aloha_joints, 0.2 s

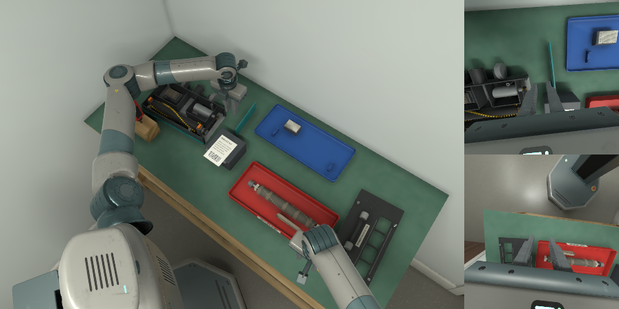R joints 105 21 -108 115 -83 73 -120, 504 -41 183, 0 0 -100, -50 86 0, 40. L joints 46 79 -49 97 82 -88 -129, 498 598 110, 0 -1 -100, 59 -81 1, 24. Torso joints 748. Base. Camera 299 -163 1297, 10 44 -89, 93 -35 -7
[0.800, 1.379, -0.853, 1.694, 1.438, -1.538, -2.246, 0.19, 1.831, 0.373, -1.888, 2.010, -1.446, 1.270, -2.086, 0.31, 0.748, 0.000, 0.000, 0.000]

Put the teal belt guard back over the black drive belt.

[0.891, 1.254, -0.878, 1.584, 1.372, -1.603, -2.256, 0.19, 1.834, 0.374, -1.887, 2.015, -1.445, 1.271, -2.084, 0.31, 0.747, 0.000, 0.000, 0.000]
